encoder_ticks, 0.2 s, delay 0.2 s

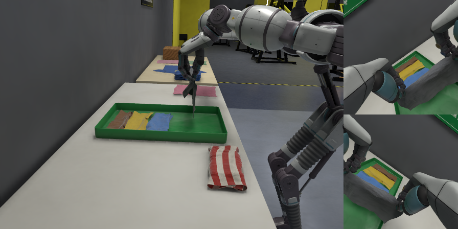R joints 115 11 -81 107 54 -100 87, 648 193 236, 0 -1 -100, 100 5 0, 0, tips 22 48 154, 29 66 155, 6 61 155. L joints 111 81 -76 122 71 -70 42, 647 394 237, 0 0 -100, -100 3 0, 0, tips 22 -46 153, 30 -64 155, 6 -61 154. Torso joints 450. Base. Camera 637 1586 465, 7 -95 -32, -100 -8 2
3354,2174,1131,3269,2662,912,3038,0,22,48,154,29,66,155,6,61,155,3312,2968,1188,3431,2852,1252,2524,0,22,-46,153,30,-64,155,6,-61,154,450,0,0,2048

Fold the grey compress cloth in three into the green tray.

3349,2108,1105,3222,2646,922,3067,0,23,70,146,29,52,149,7,55,151,3291,3024,1175,3408,2870,1309,2456,0,23,-64,147,29,-50,149,7,-57,151,451,0,0,2048
